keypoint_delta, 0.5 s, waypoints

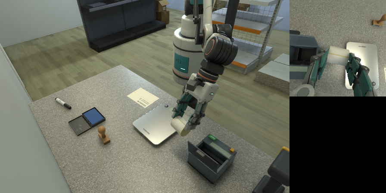R 110 478 464, -40 89 -21, -51 -2 86, 55. Camera 625, -4 62 78, 100 7 0

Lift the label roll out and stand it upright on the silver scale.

R478562597415442484440445475
